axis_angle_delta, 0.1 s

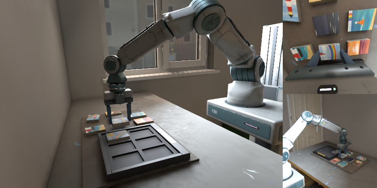R 643 -76 46, 0 -1 -100, -100 1 0, 67. Base. Camera 757 583 291, -30 -93 -21, -95 32 -5

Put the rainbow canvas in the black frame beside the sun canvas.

position: 0.2 0.4 2.2; rotation: 0.00 0.04 1.00 6.5; gripper: 6.4
base: 0.0 0.0 0.0
